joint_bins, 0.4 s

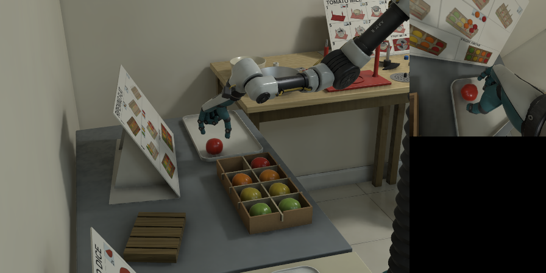R joints 22 32 71 -2 -77 62, 480 -570 78, 0 1 -100, 35 -94 -1, 46, tips 15 5 125, 15 88 125, 6 43 74, -10 40 66, -21 39 59. Torso joints 419. Base. Camera 1482 531 749, -60 -69 -42, -74 67 -5

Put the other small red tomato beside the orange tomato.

128 130 126 129 130 126 121 128 128 128 128 128 128 128 128 128 128 128 128 128 128 128 128 128 128 128
